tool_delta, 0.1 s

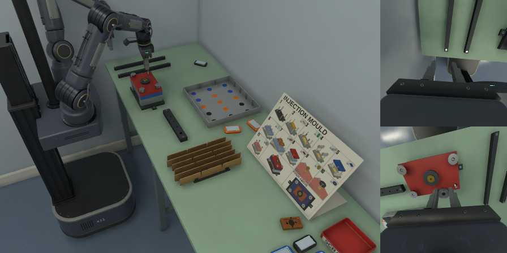R -230 889 1454, 0 100 0, -32 0 95, 25. L -466 901 1687, 0 100 0, 42 0 -91, 37. Base. Camera 1058, 0 67 74, 100 0 0

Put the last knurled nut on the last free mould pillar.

R493527499500499461475 L500500500 B500500500
